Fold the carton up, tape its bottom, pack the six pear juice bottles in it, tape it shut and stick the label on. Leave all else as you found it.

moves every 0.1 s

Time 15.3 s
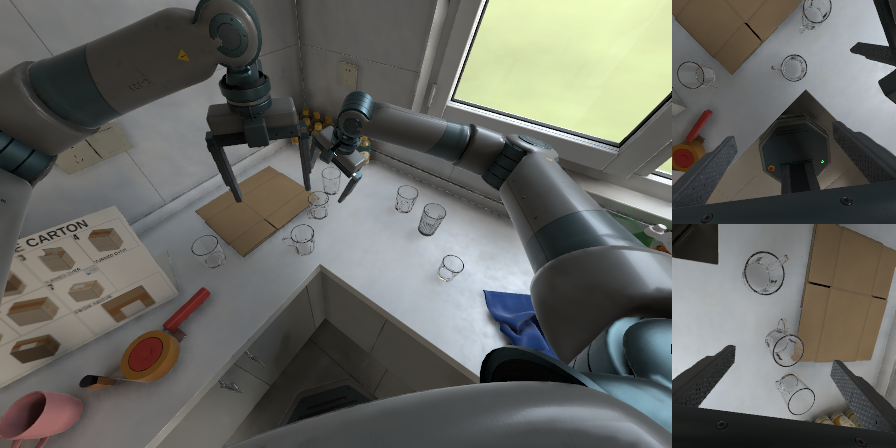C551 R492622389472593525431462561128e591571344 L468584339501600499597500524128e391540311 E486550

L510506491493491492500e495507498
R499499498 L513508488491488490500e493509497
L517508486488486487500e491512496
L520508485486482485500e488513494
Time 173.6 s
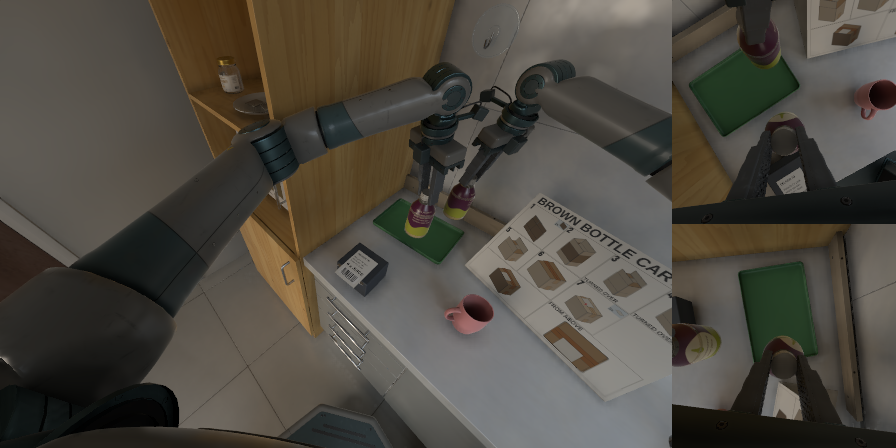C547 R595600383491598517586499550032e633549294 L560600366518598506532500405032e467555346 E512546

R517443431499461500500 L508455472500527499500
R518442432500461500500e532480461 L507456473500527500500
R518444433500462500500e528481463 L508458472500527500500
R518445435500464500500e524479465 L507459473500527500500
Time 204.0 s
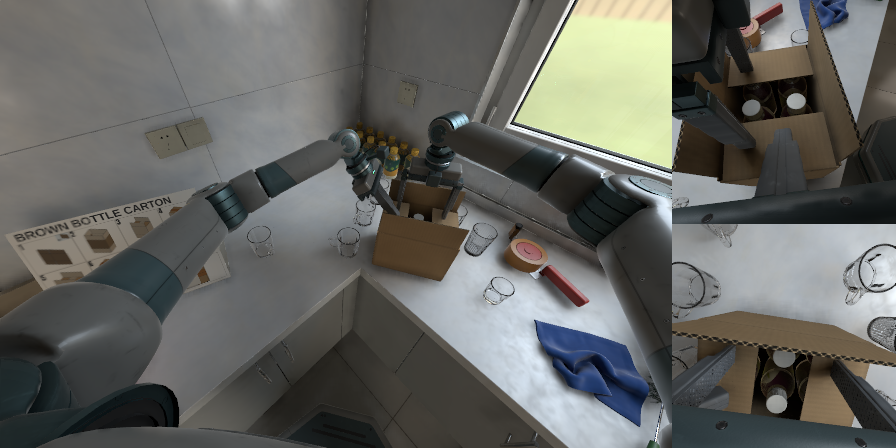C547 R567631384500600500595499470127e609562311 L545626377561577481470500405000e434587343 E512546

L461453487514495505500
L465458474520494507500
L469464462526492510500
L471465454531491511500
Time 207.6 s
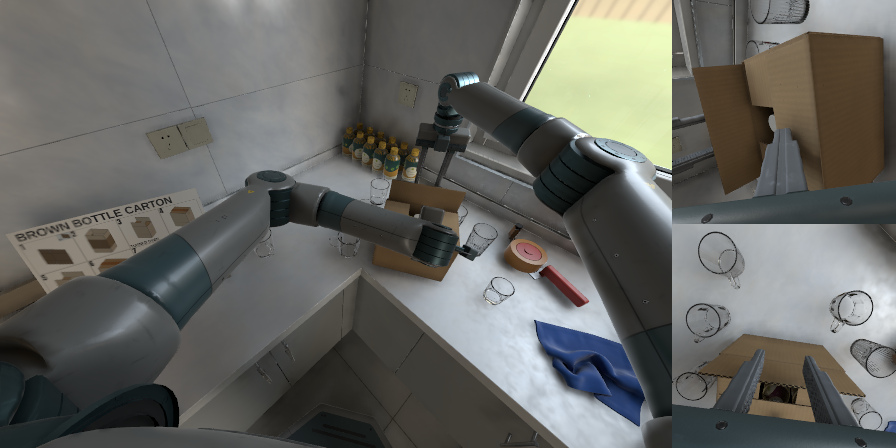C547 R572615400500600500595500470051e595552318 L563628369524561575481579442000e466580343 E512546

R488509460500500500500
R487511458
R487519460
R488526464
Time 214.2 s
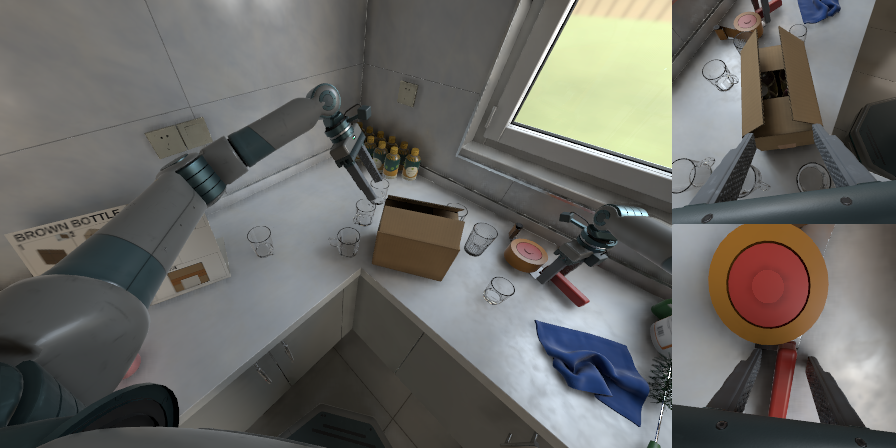C547 R673671348500600499596500527059e648577270 L529607384554582482469500405077e426573346 E512546

R499498499500500500460
R499498499500500500460
R498498499501500499478
hold
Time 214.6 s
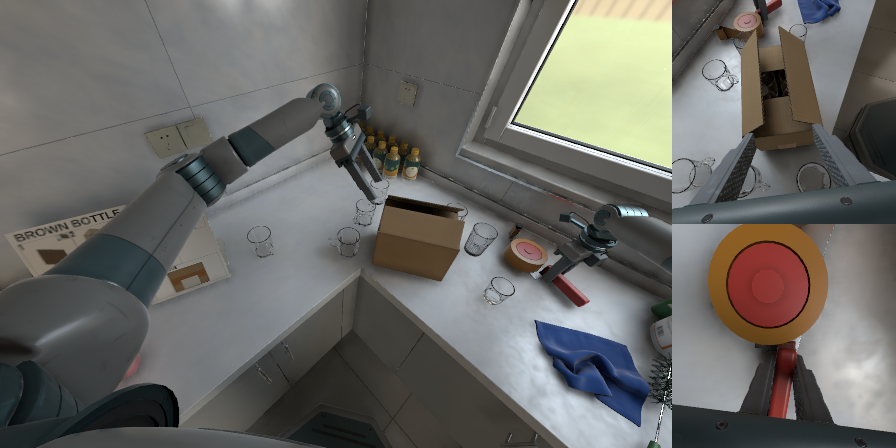C547 R673671348500600499596500527022e648577270 L529607384554582482469500405077e426573346 E512546

hold
R499498499500500500500
hold
hold
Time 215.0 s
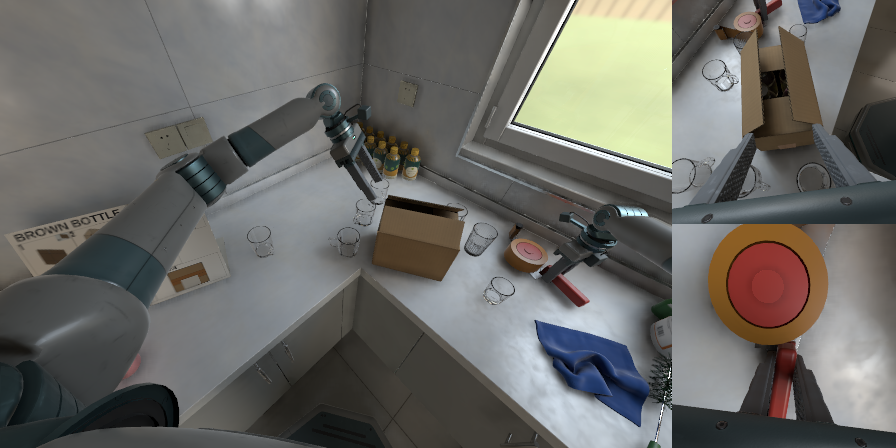C547 R673671348500600500596500526022e648577270 L529607384554582482469500405077e426573346 E512546

hold
hold
R498480499
R498462499
R498447499 L498499499
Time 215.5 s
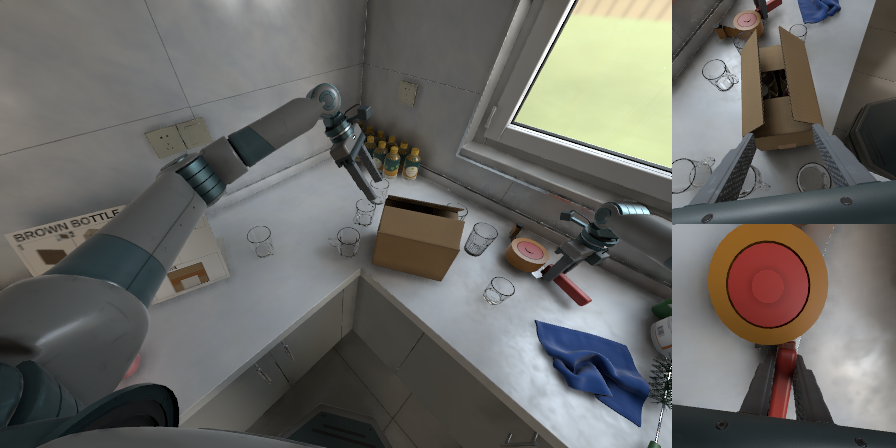C547 R672667348501600499596499527022e648576269 L529607384554582482469500405077e426573346 E512546

R498443499
R498457499
hold
hold
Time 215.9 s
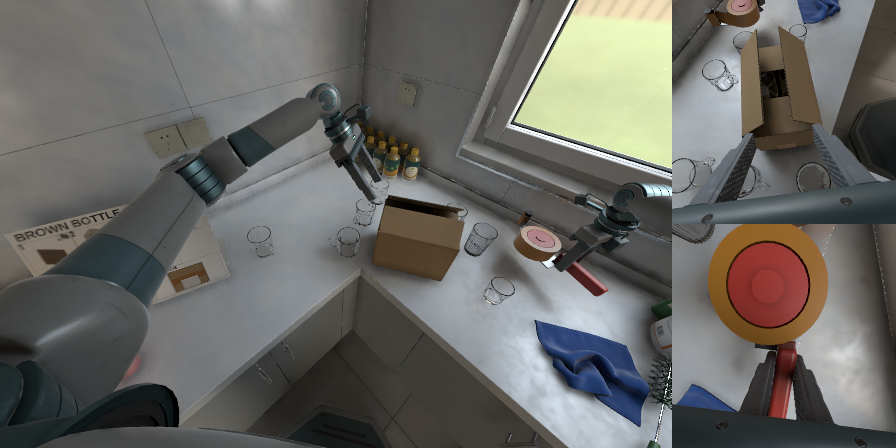C547 R673654348501600499596499527022e652570267 L529607384554582483469500405077e426573346 E512546

hold
R499496499
R499496499502500501500
hold
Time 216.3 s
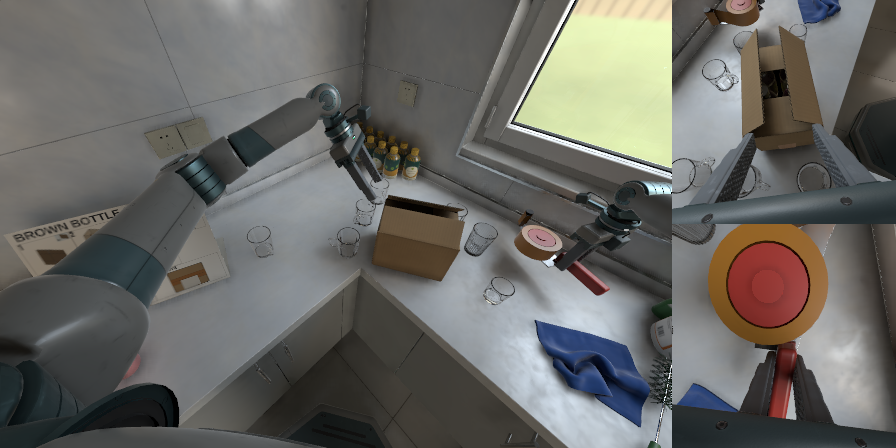C547 R672653348501600499596500527022e651569267 L529607384554582482469500405077e426573346 E512546

hold
R497494499503497497500 L510500497
R495489500505492491500 L523501494
R492482501508485483500 L542505490
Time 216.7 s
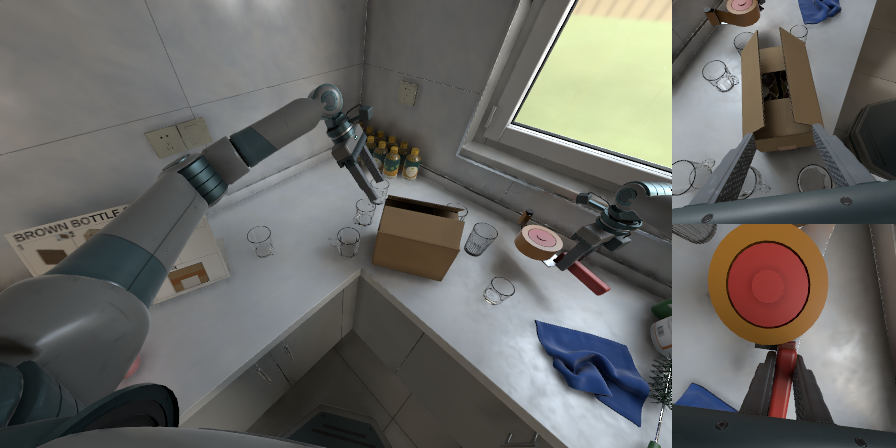C547 R672653348504600501596496529022e653569264 L532607384554582482469500405077e428573346 E512546

R489475502510479476500e515485474 L552510487
R486470502512474471500e515485473 L544524489
R483467503513472468500e513487474 L527538493500500500494
R481466505514470467500e511491475 L510547497
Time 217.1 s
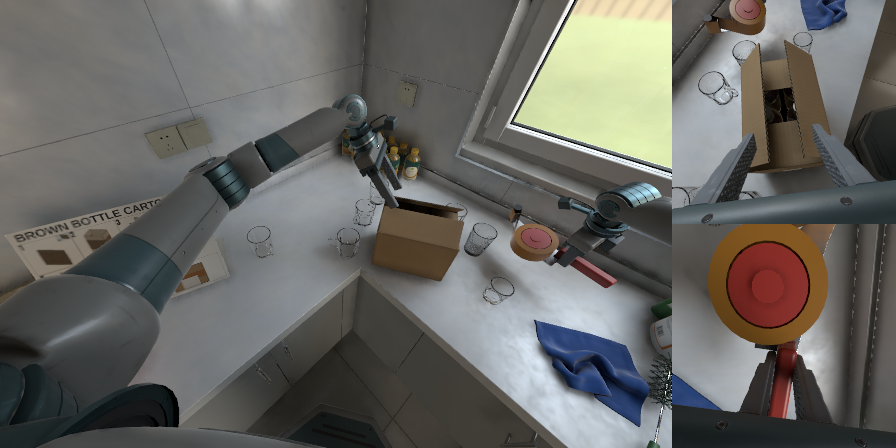C547 R669646349531594515581466548022e657564255 L545613381554582482469500405071e438576347 E512546

R479464506514470467500 L501547498500499499477
R478463506514470467500 L499541498
R479463506514470467500 L499535498500500500491
R478463506513470466500 L499527499
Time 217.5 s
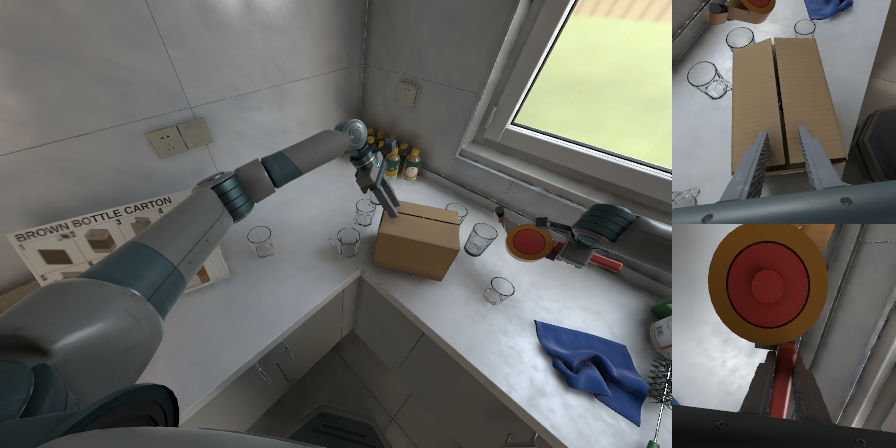C547 R665635351553574540544435562022e661563248 L546626381555582482469500405038e439583345 E512546

R477462506513471466500 L499520499
R475462506513471466500
R474460506514471466500 L499511499
R473462506514470466500
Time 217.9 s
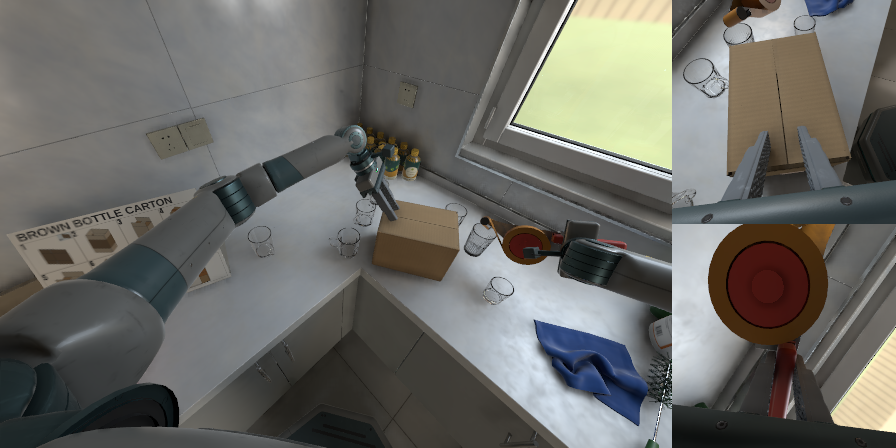C546 R658624354559546566498419559022e662565242 L547629382555581482469500405038e440585345 E512546

R472461505514470466500 L499511499500500501500
R470462505513470465500e505500476
R469464504513471466500
R467475505511475470500
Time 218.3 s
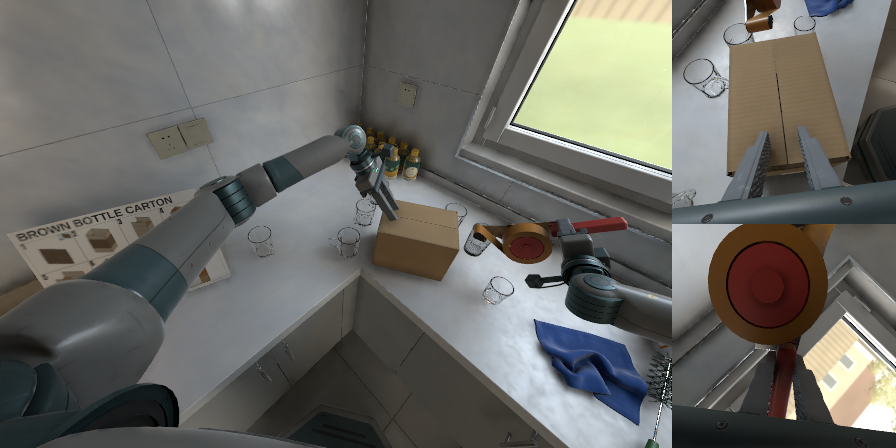C546 R650613355546516587452422539022e664566235 L546629382555581482469500405038e440585345 E512546

R466489505509479476500
R468503506506486484500
R473512506
R482511505
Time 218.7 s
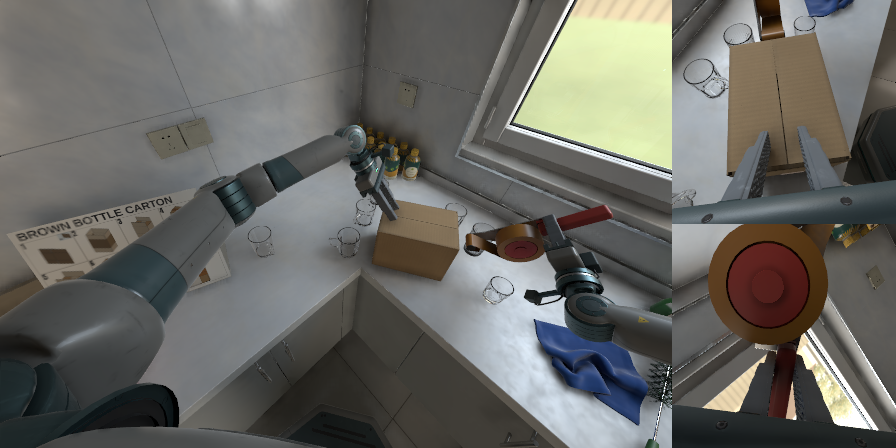C546 R640612357531500595430432523022e663569235 L546628382555581482469500405038e440585345 E512546

R490507503
hold
hold
hold
hold
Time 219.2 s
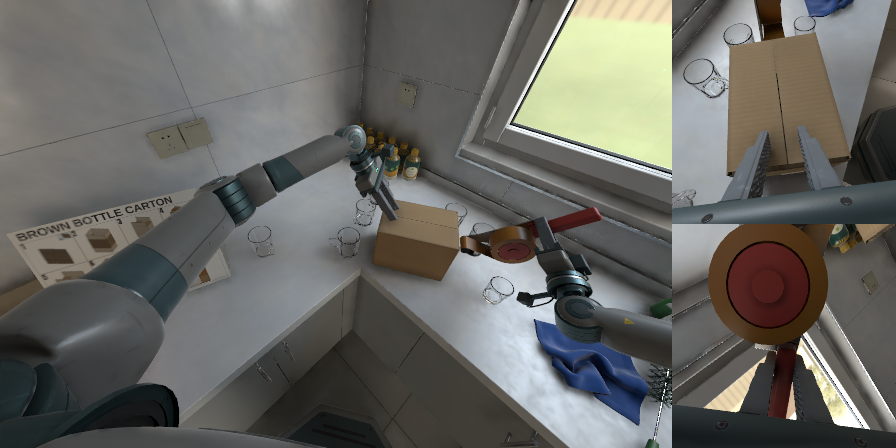C546 R638614358530500595430433522022e663570237 L546628382555581482469500405038e440585345 E512546

R499499500500500500500
R498498501
R491498503
R483498505
R479499506
R480499506
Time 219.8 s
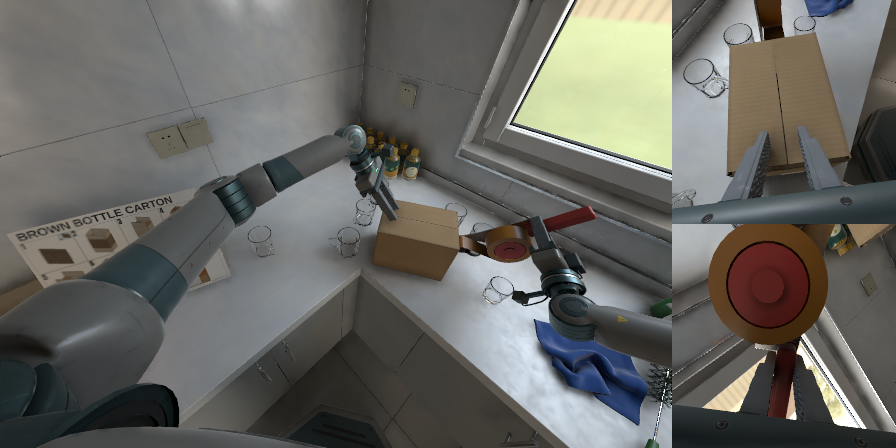C546 R635614359531500595429433523022e662571239 L546628382555581482469500405038e440585345 E512546

R485498505
hold
hold
hold
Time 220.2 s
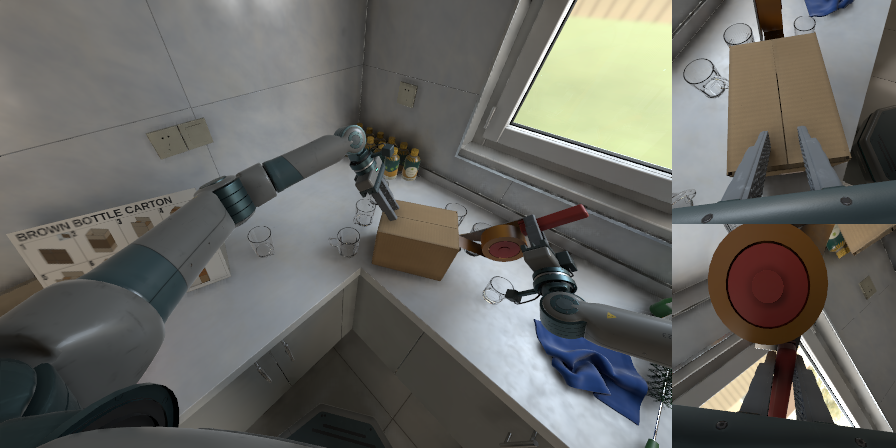C546 R632614360531500595428434523022e661572242 L546628382555581482469500405038e440585345 E512546

R494490502500500501500
R492482502500500500500e501492503
R491474503500499499500e501488503
R491471503500499498500
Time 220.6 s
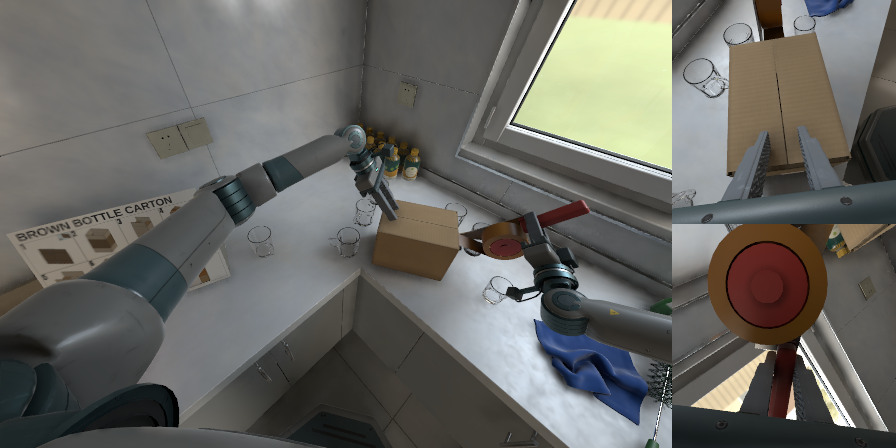C546 R631611360531500595427437524022e661570242 L546628382555581482469500405038e440585345 E512546

R491470503500499498500
R491470503500499498500
R490471502500499499500
R490469503500499498500
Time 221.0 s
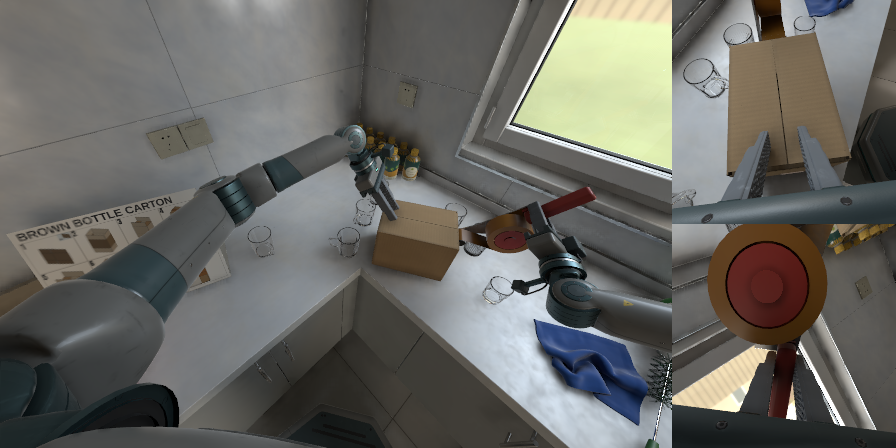C546 R629602361531500595423441525022e662567242 L546629382555581482469500405038e440585345 E512546

R487465504499499494500
R482459506498499490500
R473457509496499486500
R463459512495499483500e492484532
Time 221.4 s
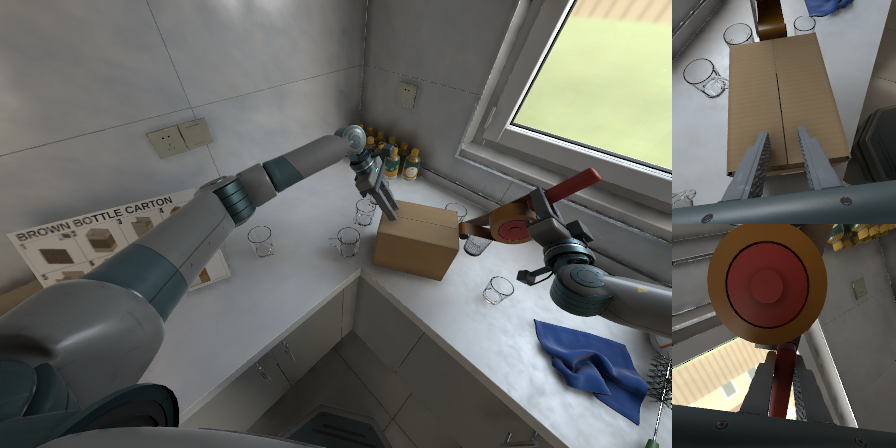C546 R625592362531500595418449526022e662563243 L546629382555581482469500405038e440585345 E512546

R456466514494500480500e487485545
R451474515494500479500
R454484514494500479500
R457490513494500480500
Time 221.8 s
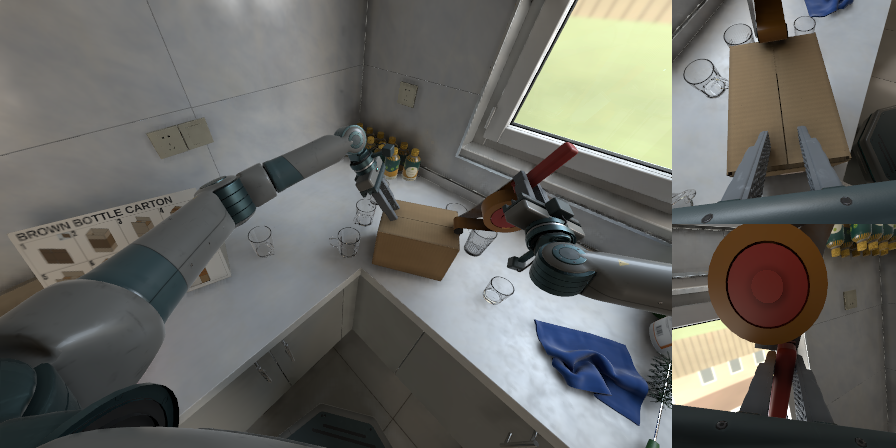C546 R612583366531500595409470529022e659559257 L547628382556581482469500405038e440585345 E512546

R455494514495500482500
R451493516495500483500e472493555
R445494517495500483500
R443494518494500483500
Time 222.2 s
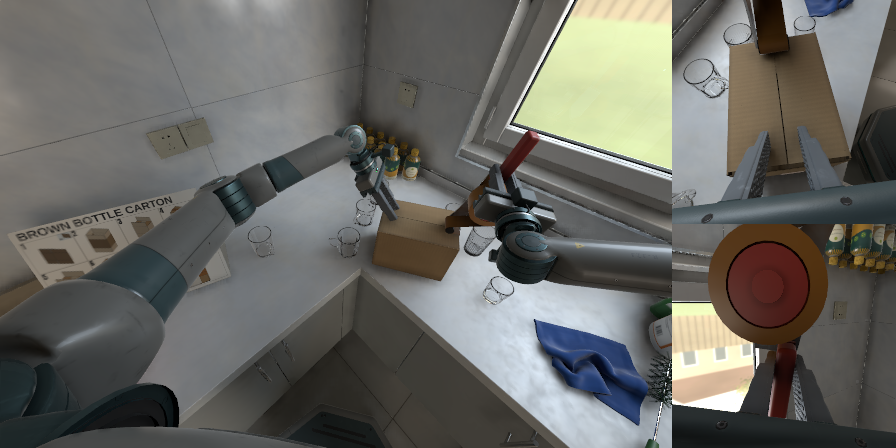C546 R598580371531499595405489531022e651558273 L547629382555581482469500405038e440585345 E512546

R441496518494499483500
R444497518495499484500
R458499513496499488500
hold
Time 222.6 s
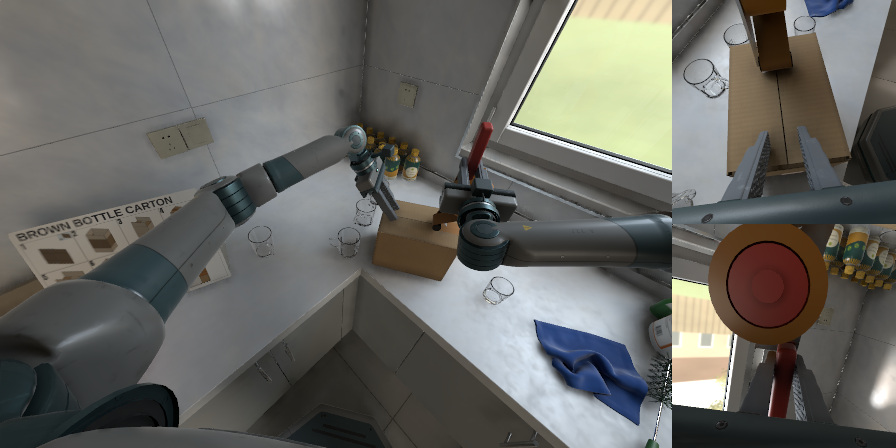C546 R581579376530499595405507530022e639556289 L547629382556581482469500405038e441585345 E512546

hold
hold
hold
hold
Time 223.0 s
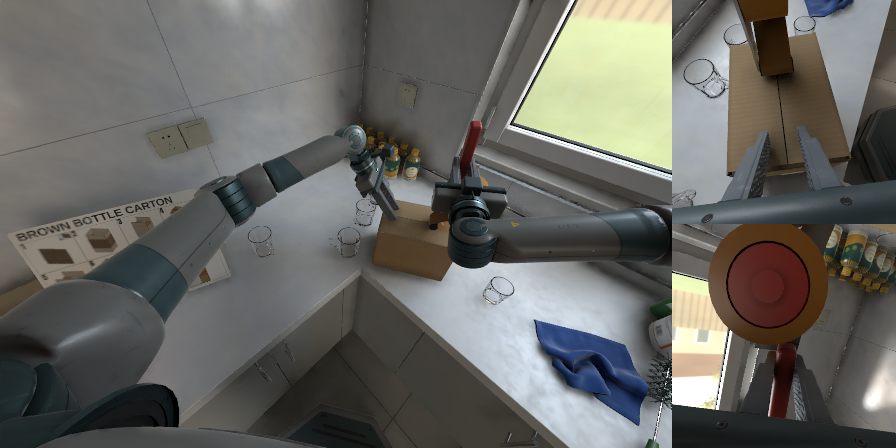C546 R579579377530499595405510530022e637556291 L547629382556581482469500405038e440585345 E512546

R492502503499500498500 L496501500
R484502505498500496500e484497516 L491490502500500501503e495490503
R477502508498500495500 L483470508500500501503
R471503509498500493500 L474448516500499499492
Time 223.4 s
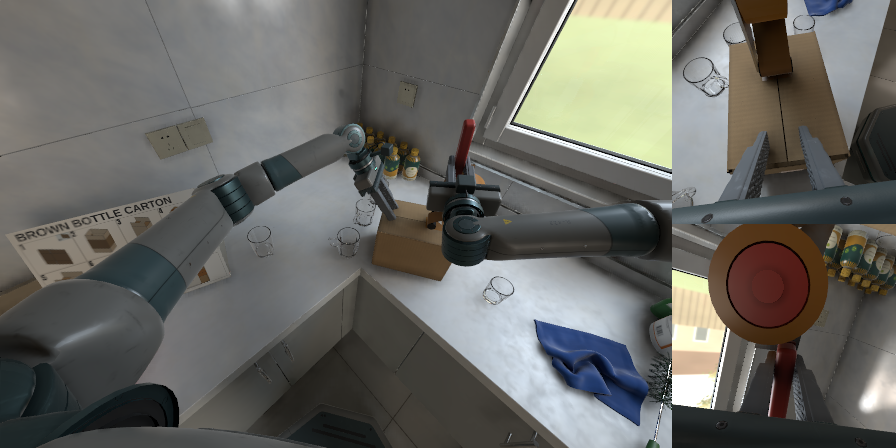C547 R575578378530499595406513530022e633555294 L545627382555582482469500405041e438583345 E512546

R460503511497500490500 L469432523500500498500
R449504513495500487500 L466428528499500496488
R440506516494500484500 L465428532499500496500
R436508519494500483500e435495542 L464429534498500495496
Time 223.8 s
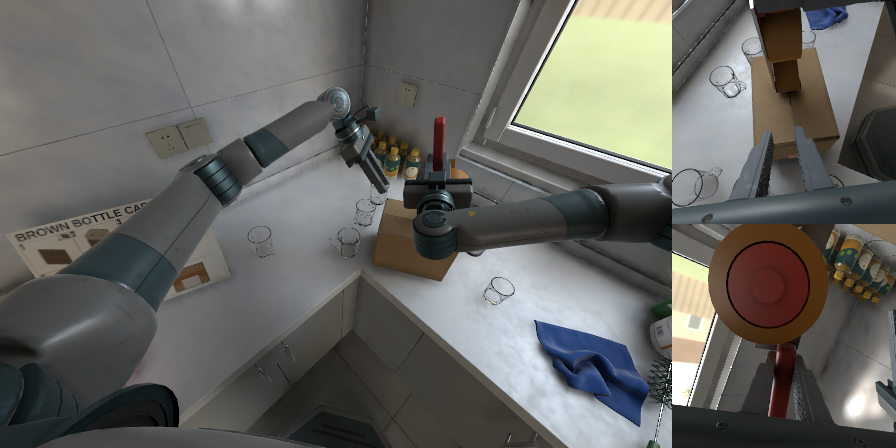C547 R562579382531499595408526530022e621554305 L535606390557580482469500405029e434572347 E512546

R434510520494500482500 L464428535499500495500
R434511519494500483500 L465429534499500496496
R434513519494499484500 L466430533499500496500
R435514519494499484500 L469434531499500496500
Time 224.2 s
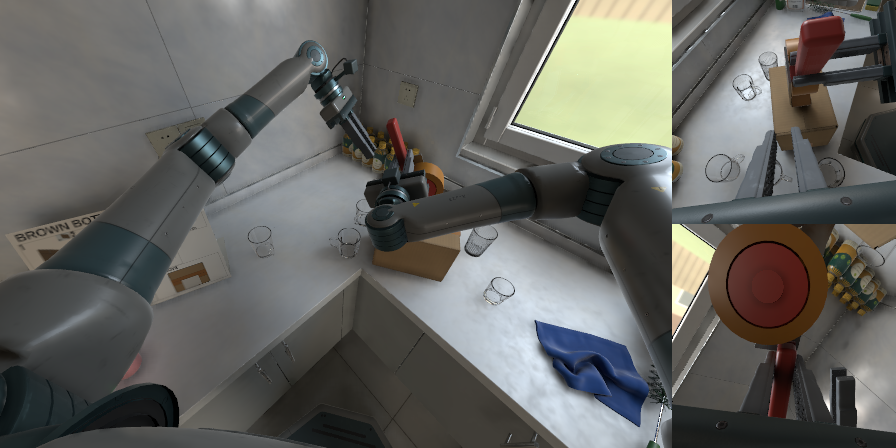C547 R543581388531499595416547528022e600552316 L525585401561577480469500405021e435559349 E512546

R436516519494499484500 L474446525499500497500
R437517518494499484500 L481460517
R437518518494500484500 L489476509500500499500
R439519517494500484500 L495487503500500499503
